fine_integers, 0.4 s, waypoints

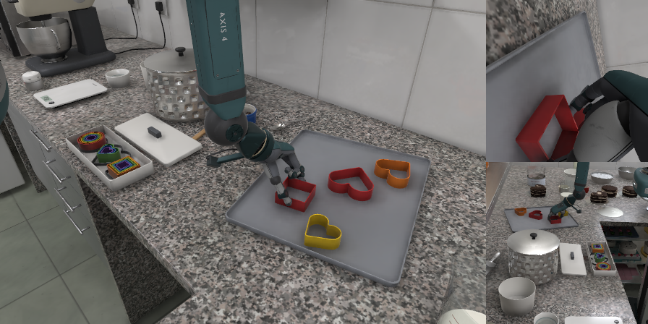R 589 -74 30, 23 -45 -86, 89 46 0, 43, tips 15 7 124, 15 86 125, 6 44 71. Base. Camera 190 -519 498, 43 71 -56, 84 -53 -3
58883,-7360,3006,13787,22781,-3816,4264,1509,713,12427,1548,8602,12545,639,4352,7098,0,0,0

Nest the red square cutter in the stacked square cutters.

58949,-7446,2905,15594,22874,-3378,2764,1519,1137,12432,1545,8194,12546,638,4350,6973,-1,0,0
